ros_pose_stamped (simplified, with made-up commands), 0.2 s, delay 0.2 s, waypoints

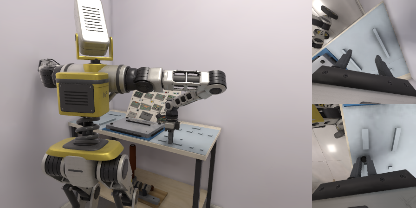R 226 -339 15, 0 0 -100, 98 -17 0, 16. L 509 271 132, -1 -1 -100, 91 40 -1, 70. Base. Camera -740 -379 427, 97 13 -20, 14 -99 3
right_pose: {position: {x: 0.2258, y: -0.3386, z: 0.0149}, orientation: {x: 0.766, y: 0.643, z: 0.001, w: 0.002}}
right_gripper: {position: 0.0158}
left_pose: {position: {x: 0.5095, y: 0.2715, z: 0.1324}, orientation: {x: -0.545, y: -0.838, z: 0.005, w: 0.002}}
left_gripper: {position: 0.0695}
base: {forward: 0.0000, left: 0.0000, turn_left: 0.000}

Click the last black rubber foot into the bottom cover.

right_pose: {position: {x: 0.2391, y: -0.3372, z: 0.0643}, orientation: {x: 0.766, y: 0.643, z: 0.002, w: 0.002}}
right_gripper: {position: 0.0089}
